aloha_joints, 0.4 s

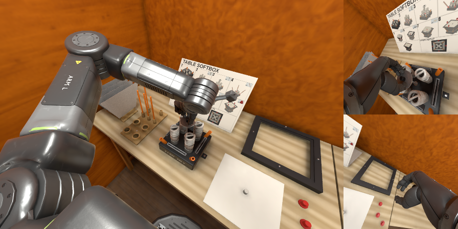R joints 104 61 -71 122 -106 102 -109, 426 -265 1141, 0 0 -100, 96 -27 0, 20, tips 15 29 124, 24 64 125, 6 64 125, -10 40 66, -21 40 59. L joints 109 37 -108 123 68 -99 124, 430 177 996, -1 2 -100, -76 -65 -1, 26, tips 15 -26 124, 23 -67 125, 6 -67 125, -10 -41 63, -22 -40 56. Torso joints 301. Base. Head 30 43. Camera 80 41 1394, 60 37 -71, 50 -86 -2
[1.908, 0.650, -1.877, 2.138, 1.179, -1.729, 2.159, 0.27, 0.015, -0.026, 0.124, 0.023, -0.067, 0.125, 0.006, -0.067, 0.125, -0.010, -0.041, 0.063, -0.022, -0.040, 0.056, 1.807, 1.061, -1.241, 2.136, -1.854, 1.777, -1.902, 0.21, 0.015, 0.029, 0.124, 0.024, 0.064, 0.125, 0.006, 0.064, 0.125, -0.010, 0.040, 0.066, -0.021, 0.040, 0.059, 0.301, 0.000, 0.000, 0.000, 0.530, 0.758]

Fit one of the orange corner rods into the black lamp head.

[1.974, 0.710, -1.828, 2.165, 1.212, -1.712, 2.007, 0.11, 0.016, -0.037, 0.122, 0.023, -0.063, 0.124, 0.006, -0.062, 0.123, -0.010, -0.040, 0.062, -0.021, -0.040, 0.055, 1.807, 1.061, -1.241, 2.136, -1.853, 1.778, -1.901, 0.21, 0.015, 0.029, 0.124, 0.024, 0.064, 0.125, 0.006, 0.064, 0.125, -0.010, 0.040, 0.066, -0.022, 0.040, 0.058, 0.301, 0.000, 0.000, 0.000, 0.529, 0.758]
